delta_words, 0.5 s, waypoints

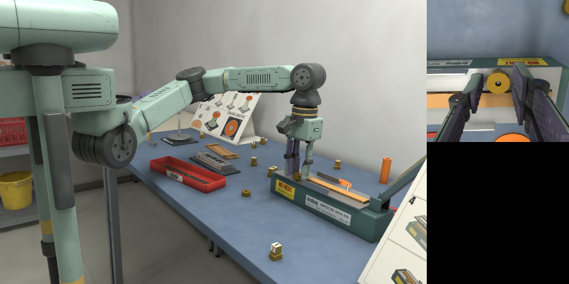R 234 298 813, 0 100 1, -54 -1 84, 33. Base. Camera 1246, 1 27 96, 100 -2 0

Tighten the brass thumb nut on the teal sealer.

R right 0 ccw 66 B500500500
